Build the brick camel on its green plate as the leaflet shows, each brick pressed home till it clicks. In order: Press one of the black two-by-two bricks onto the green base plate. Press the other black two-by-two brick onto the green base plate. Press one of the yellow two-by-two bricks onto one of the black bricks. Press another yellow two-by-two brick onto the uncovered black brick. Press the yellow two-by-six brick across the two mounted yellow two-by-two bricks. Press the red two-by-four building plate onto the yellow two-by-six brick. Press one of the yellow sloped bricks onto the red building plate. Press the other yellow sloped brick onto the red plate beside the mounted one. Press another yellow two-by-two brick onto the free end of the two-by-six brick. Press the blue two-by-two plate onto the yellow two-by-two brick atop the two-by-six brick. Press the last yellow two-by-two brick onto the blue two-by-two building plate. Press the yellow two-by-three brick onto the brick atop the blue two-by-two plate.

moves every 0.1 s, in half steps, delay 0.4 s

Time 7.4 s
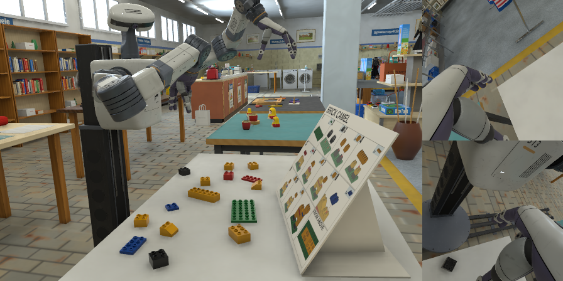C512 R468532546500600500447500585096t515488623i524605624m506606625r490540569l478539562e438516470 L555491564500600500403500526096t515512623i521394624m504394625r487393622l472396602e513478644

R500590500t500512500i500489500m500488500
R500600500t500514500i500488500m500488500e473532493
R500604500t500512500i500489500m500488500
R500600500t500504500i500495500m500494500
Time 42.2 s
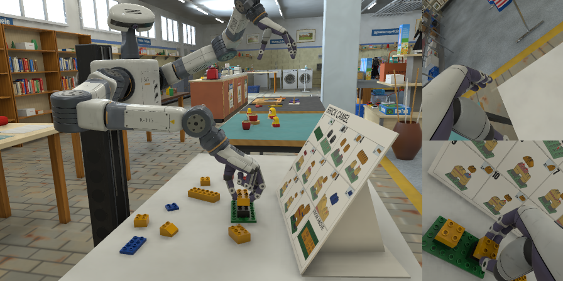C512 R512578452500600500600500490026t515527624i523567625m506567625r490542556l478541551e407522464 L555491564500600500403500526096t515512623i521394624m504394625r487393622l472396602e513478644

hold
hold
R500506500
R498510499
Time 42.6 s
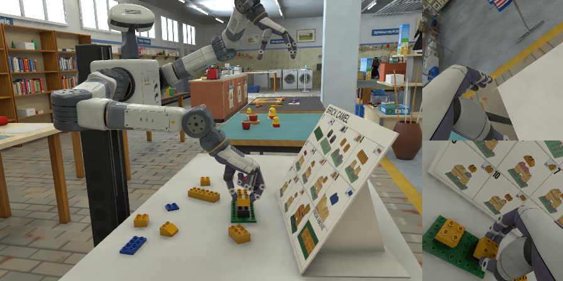C512 R512578452500600500600500491026t515527624i523567625m506567625r490542556l478541551e408521464 L555491564500600500403500526096t515512623i521394624m504394625r487393622l472396602e512479644

R499510497
R501506498
R501504503
R503502505
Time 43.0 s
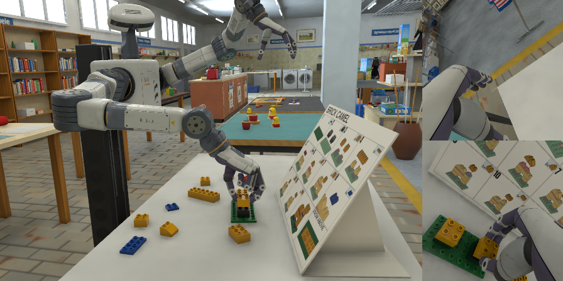C512 R512579452500600500600500491026t515527624i523567625m506567625r490542556l478541551e408521464 L555491564500600500403500526096t515512623i521394624m504394625r487393622l472396602e512479644

R501502504
R497500501
R496500499
R499502497
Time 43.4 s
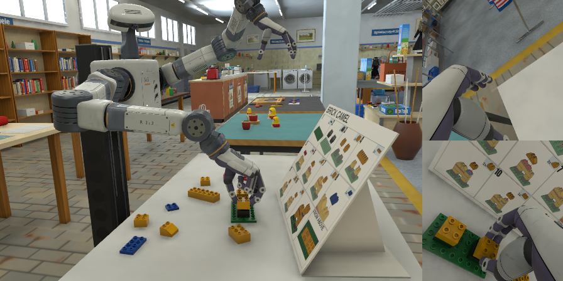C512 R512580452500600500600500491026t515526624i523567625m506567625r490542556l478541551e408522464 L555491564500600500403500526096t515512623i521394624m504394625r487393622l472396602e512479644

R501506498
R502510501
R502516501
R500522500
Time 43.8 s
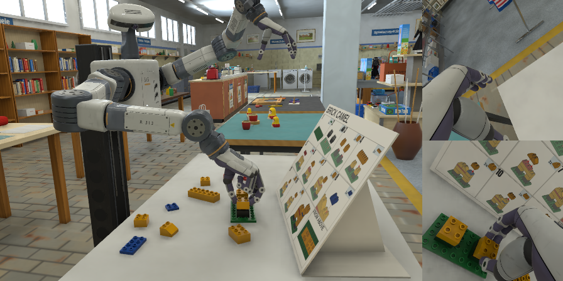C512 R512580452500600500600500491026t515526624i523567625m506567625r490542556l478541551e407522464 L555491564500600500403500526096t515512623i521394624m504394625r487393622l472396602e512479644

R500526500
R500526500
hold
hold
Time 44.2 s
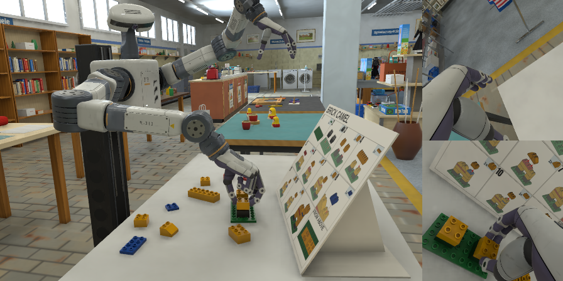C512 R512581452500600500600500491026t515526624i523566625m506567625r490542556l478541551e408522464 L555491564500600500403500526096t515512623i521394624m504394625r487393622l472396602e513478644

hold
R500522500
R500520500
R500514500
R500508500t503527491i499486496m499488496r500501500
R502504501t501510498i500495499m500496499
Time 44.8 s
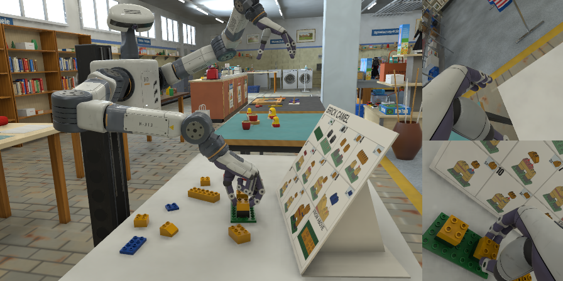C512 R512582452501600500600499491025t515526624i523566625m506566624r490542556l478541551e408522464 L554491565500600500403500526096t515512623i521394624m504394625r487393622l472396602e513479644

R502502501t500499500i500501500m500501500r500499500
R500502500t500497500i499503500m500503500r500499500
R500500500t500496500i499505500m500505500
R500490500t500492500i500510500m500510500r500499504l500500503
R499478502500498500500t500494500i501507500m500506500l500499503
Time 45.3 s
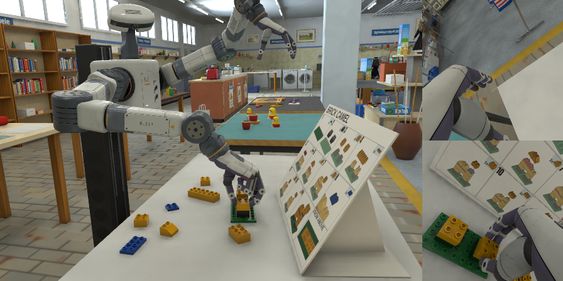C512 R512581452500600500600500491027t515525624i523566625m506567625r490543556l478541551e408522464 L555491564500600500403500526096t515512623i521394624m504394625r487393622l472396602e512479644

R493468508500492500500t500497500r500499507l501498506
R488464517500486500500l501499503
R480472527500478500500r500500504l500500503
R473486537500470500500l500500502
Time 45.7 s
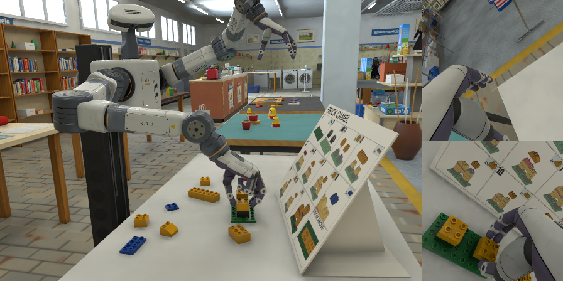C512 R512581452500600500600500491038t515520624i523573625m506573625r490541557l478541552e408522464 L555491564500600500403500526096t515512623i521394624m504394625r487393622l472396602e512479644

R466498544500464500500r500500502
R466500544500462500500
R468500544500462500500l500500501
R468500544502462501500
